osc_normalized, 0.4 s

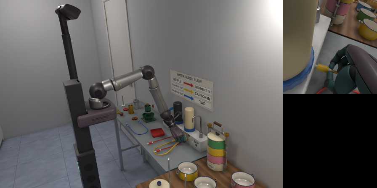R 571 -214 845, 31 -4 -95, -11 -99 0, 0, tips 17 37 106, 19 54 108, 7 45 62, -10 43 56, -22 42 51. Base. Camera -212 -1380 1701, 37 87 -32, 91 -41 -9

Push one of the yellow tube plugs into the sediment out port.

[0.078, 0.014, 0.008, 0.000, 0.000, 0.000, 0.99, 0.009, 0.057, -0.051, 0.015, -0.049, -0.056, 0.000, 0.000, 0.000, 0.000, 0.000, 0.000, 0.000, 0.000, 0.000, -0.001, -0.001, -0.001]
